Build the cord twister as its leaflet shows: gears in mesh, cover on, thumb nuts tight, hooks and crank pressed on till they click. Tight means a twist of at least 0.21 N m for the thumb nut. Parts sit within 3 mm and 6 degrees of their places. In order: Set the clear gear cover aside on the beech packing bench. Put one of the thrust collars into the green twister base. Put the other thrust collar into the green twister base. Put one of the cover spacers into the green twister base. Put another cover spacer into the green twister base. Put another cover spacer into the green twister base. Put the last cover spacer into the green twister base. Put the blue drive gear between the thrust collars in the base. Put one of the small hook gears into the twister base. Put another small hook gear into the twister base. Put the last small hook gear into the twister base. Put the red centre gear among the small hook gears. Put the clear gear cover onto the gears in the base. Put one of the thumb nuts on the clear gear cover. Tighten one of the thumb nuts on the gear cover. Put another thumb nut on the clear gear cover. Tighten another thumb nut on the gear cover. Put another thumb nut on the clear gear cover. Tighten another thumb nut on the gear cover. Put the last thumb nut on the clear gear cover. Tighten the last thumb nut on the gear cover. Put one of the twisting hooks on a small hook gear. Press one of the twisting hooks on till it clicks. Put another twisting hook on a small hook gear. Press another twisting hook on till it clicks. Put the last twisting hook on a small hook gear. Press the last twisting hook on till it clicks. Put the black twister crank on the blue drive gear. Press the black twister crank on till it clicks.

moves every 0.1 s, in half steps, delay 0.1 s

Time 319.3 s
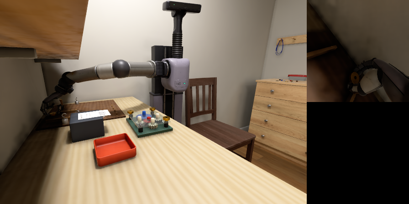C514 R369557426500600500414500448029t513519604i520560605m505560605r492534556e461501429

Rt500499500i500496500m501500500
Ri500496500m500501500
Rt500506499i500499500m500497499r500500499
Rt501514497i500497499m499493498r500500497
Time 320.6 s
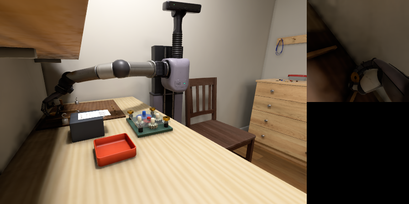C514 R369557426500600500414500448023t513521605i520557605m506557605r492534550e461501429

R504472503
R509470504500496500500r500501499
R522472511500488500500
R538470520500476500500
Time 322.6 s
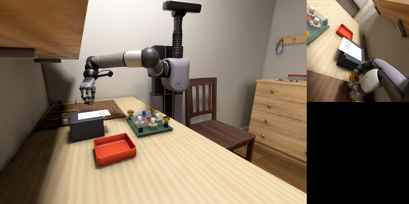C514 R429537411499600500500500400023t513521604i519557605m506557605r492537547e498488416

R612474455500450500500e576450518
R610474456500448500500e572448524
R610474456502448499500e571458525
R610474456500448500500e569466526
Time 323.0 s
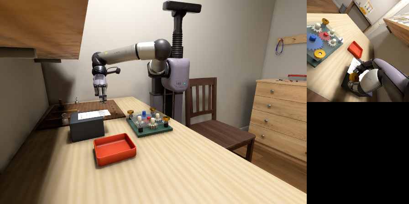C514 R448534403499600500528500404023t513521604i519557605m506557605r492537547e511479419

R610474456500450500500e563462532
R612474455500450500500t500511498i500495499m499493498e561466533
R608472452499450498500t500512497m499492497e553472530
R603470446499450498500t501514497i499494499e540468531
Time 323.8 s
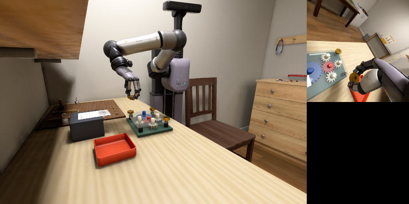C514 R481525386499600500576501435023t513521604i520556605m505557605r492537547e527469428

R535566463499478498500t501513497i499495499m500492498e489520483
R519594481t501515496i499493498m500491497
R508596493t501517495
R502576504
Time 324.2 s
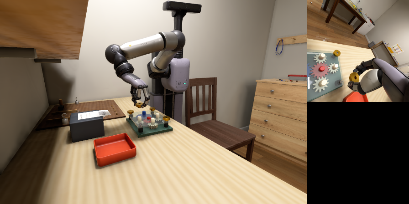C514 R488533378500600500585500448023t513521604i520556605m506557605r492537547e526471426

R500548504
R502526504t501514497i499494499m499492497
Rt501511497i499496499m499493497
R502504499
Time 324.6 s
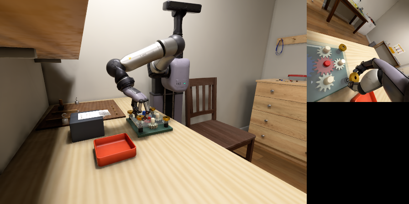C514 R488544378500600500586500448023t513521604i520556605m506557605r492537547e525475424

hold
Rm500494498
R501498502
hold
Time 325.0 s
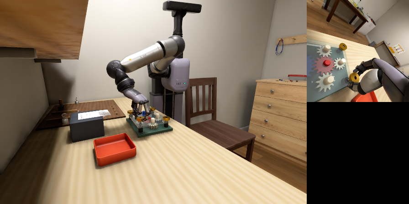C514 R488545378500600500586500448023t513521604i520556605m505557605r492537547e525476424

hold
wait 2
R500498504
hold
hold
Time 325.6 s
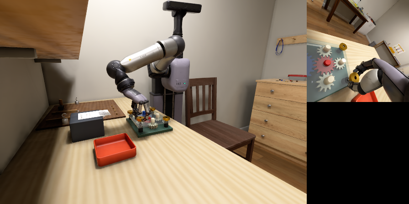C514 R488545378500600500586500448023t513521604i520557605m505557605r492537547e525476424

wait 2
R503502505
R506506506
R504508503
R500508500
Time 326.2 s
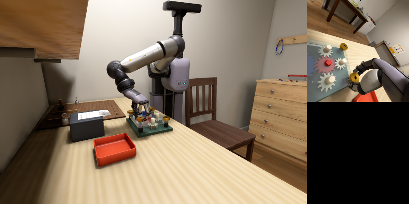C514 R488545378500600500586500448023t513521604i520557605m505557605r492537547e525476424

R499506503
R499504507
R502504508t500512497i499495499m500493498
R507504508t500514496i499494498m500492497
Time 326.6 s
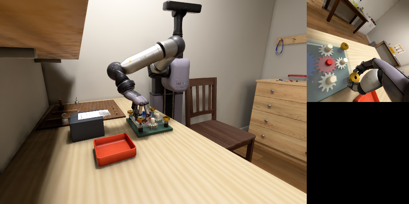C514 R488546378500600500586500448023t513521604i520557605m505557605r492537547e525476424

R508504502t500515496i499493498m500491497
R507502496t501516496
R502502495
R497504495
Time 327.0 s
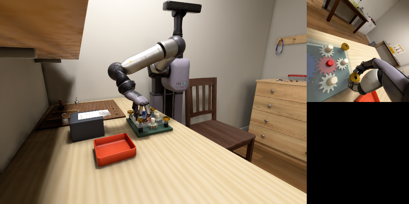C514 R489546379500600500586500448023t512521604i519556605m505557605r492537547e526476424

R497508499
R499510503500504500500
R500512504500528500500
R501510502500554500500
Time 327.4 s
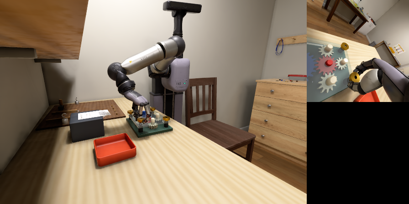C514 R489547378500600500585500448023t513521604i519556605m506557605r492537547e525476424

R501508502501576502500
R501498502500580500500t501516495i499491498
R501496502500560500500
hold
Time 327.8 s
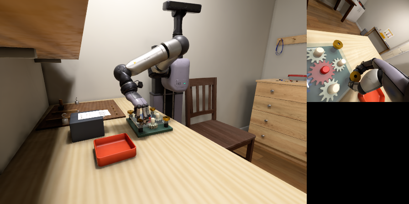C514 R489548379500600500562500422020t512522604i520557605m505553604r492537547e531475427

hold
hold
hold
hold
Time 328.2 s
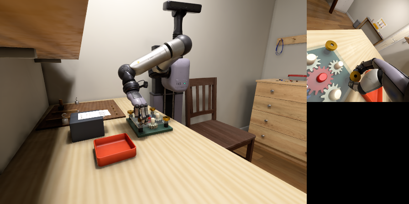C514 R489548379500600500551500414020t512523604i520557605m505554604r492537547e534474428

Rt501508498i499495499m500498499
Rt500501500i500499500m500499500
Rt500499500i500501500m500501500
Rt500498500i500503500m500503500
Rt500497500i500504500m500504500
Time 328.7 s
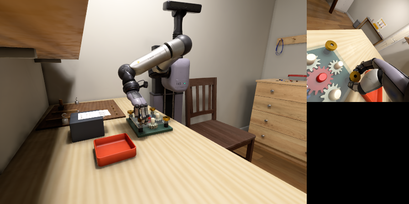C514 R489548379500600500551500414023t512521604i520558605m505555605r492537547e534474428

hold
Rt500498500i500501500m500503500r500499502
Rm500503500r500498505
R496500489500494500500t500499500r500498505
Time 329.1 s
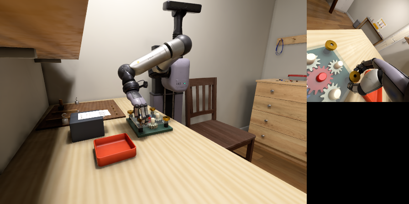C514 R488548379500600500551500414029t512518604i520562605m505559605r492536547e534474428

R486500466500480500500r500499505
R501500472500468500500m500501501r500499504
R538500507498460501500e507508501
R546500543498458501500
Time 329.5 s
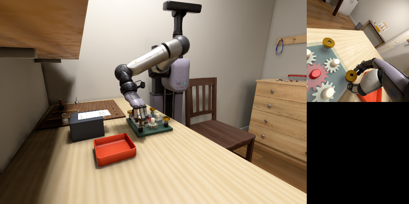C514 R487548375500600500558500419031t512517604i520562605m506561605r492534554e530476426

R518498563498456501500
R471496539500456500500
R435498485502456499500
R446500447502464499500
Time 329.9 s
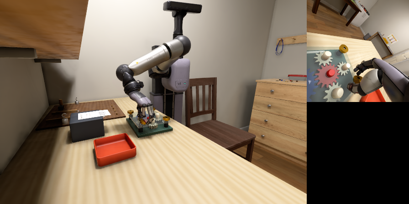C514 R491548382500600499576500435032t512517604i520562605m506562606r492534555e530476426

R485502440501478502500m499494498
R527502474m499493498
R562500526i499496499
R552496558m500500501
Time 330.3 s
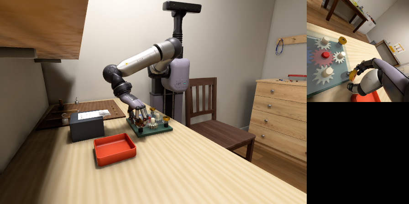C514 R486549374500600500585500448032t512517604i520562605m505561605r492534555e522479422

R509496566m500501501
R463498532i500501500
R434500479r500500501
R451500443
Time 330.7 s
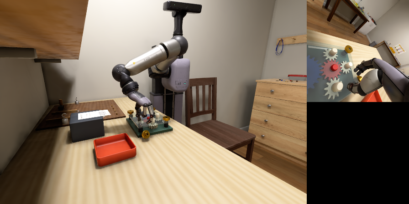C514 R490548382500600499585500448031t512517604i520561605m505562605r492534555e527476425

R495498437
R539498472
R566496525e560492522
R551496561
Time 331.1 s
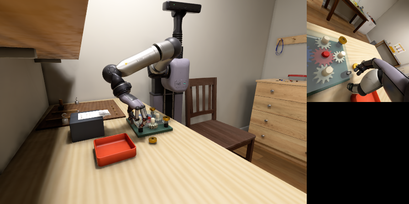C514 R486549374500600500586500448032t512517604i520562605m505562605r492534556e522478422

R507496567
R464498533
R436500478
R452500444
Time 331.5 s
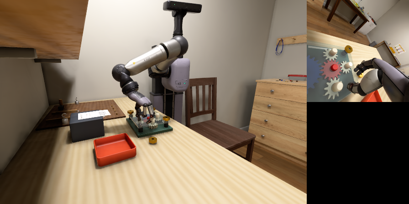C514 R490548382500600499585500448032t512517604i520562605m505562605r492534556e528476425

R495500437
R539498472
R568496524
R551496561
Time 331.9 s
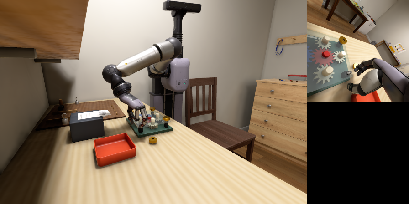C514 R486549374500600500586500448032t512517604i520562605m505562605r492534556e522478422

R507498567
R461498533
R436500478
R452500444
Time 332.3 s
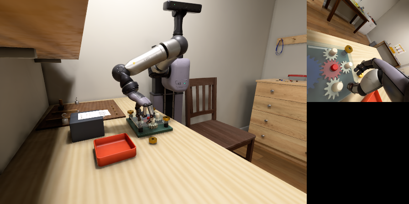C514 R490548382500600499585500448032t512517604i520562605m505562605r492534556e527476425

R495500437
R539498472
R568496524e561494524
R551496561
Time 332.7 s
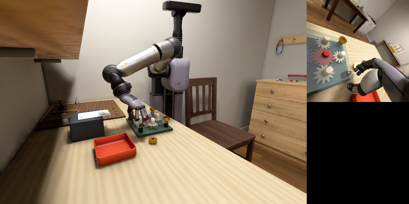C514 R486549374500600500586500448032t512517604i520562605m505562605r492534556e522478422

R507496567
R461498533
R436500478
R452500444
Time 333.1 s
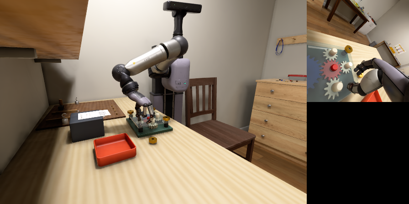C514 R490548382500600499585500448032t512517604i520562605m505562605r492534556e528476425

R496498438
R539498472
R568496524
R550496559
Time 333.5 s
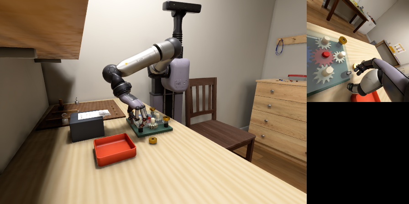C514 R486549374500600500586500448032t512517604i520562605m505562605r492534556e522478422

R507498567
R462498534
R437500480
R452500444
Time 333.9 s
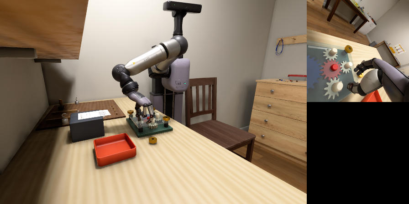C514 R490548382500600499585500448032t512517604i520562605m505562605r492534556e527476425

R495500437
R539498472
R568496524
R551496561e560486527
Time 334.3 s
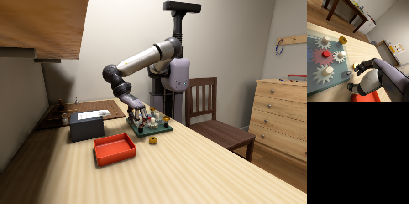C514 R486549374500600500586500448032t512517604i520562605m505562605r492534556e522478422

R507496567
R461498533
R436500478
R451500443
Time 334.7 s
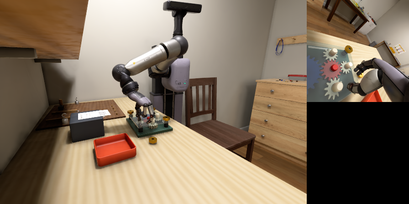C514 R490548382500600499585500448032t512517604i520562605m505562605r492534556e528476425

R495500437
R527498453
hold
R518496490
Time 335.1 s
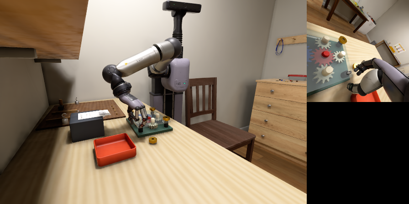C514 R486549373500600500586500448032t512517604i520562605m505562605r492534556e522479421

hold
hold
hold
R526498536
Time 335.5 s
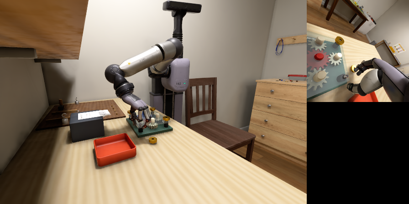C514 R488548372500600500586500448032t512517604i520562605m505562605r492534556e522479422

R543498566
R523498576
R482496560
R447498506
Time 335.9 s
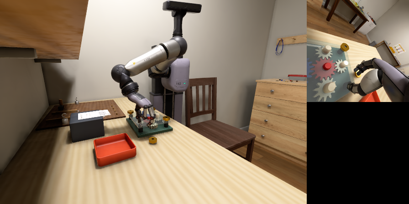C514 R492548379499600499585500448032t512517604i520562605m505562605r492534556e528476425

R436500457
R473500437
R518498449
R556498499
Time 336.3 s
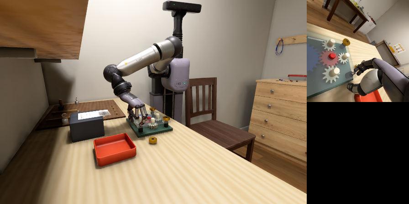C514 R484548377500600500586500448032t512517604i520562605m505562605r492534556e521478422

R566498546
R529498566e545484524
R485496556e506494506
R447498506e461510483
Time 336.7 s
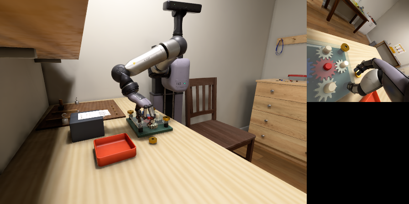C514 R492548379499600500585500448032t512517604i520562605m505562605r492534556e528476425

R438498457
R472500436
R518498449
R556498499
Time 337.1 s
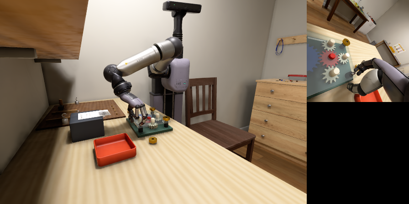C514 R484548377500600500586500448032t512517604i520562605m505562605r492534556e521478422

R566496546
R530498568
R483498557
R447498506
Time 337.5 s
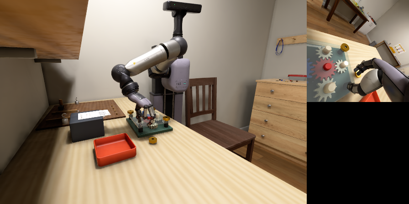C514 R492548379499600500585500448032t512517604i520562605m505562605r492534556e528476425

R436498457
R472500436
R518500449
R556498499
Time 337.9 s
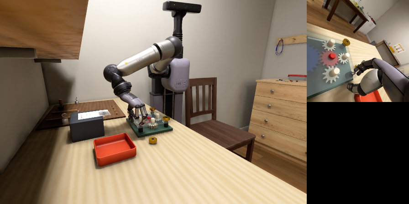C514 R484548377500600500586500448032t512517604i520562605m505562605r492534556e521478422

R566496546
R529496566
R485498556
R447500506
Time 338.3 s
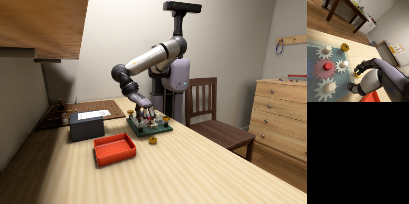C514 R492548379499600500585500448032t512517604i520562605m505562605r492534556e528476425

R438500457
R472498436
R518498449e497518490
R556496499e543502513
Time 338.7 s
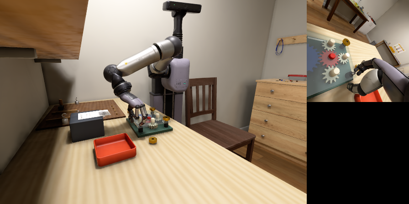C514 R484549377500600500586500448032t512517604i520562605m505562605r492534556e521477422

R567496548
R530498568
R483498557
R446498505
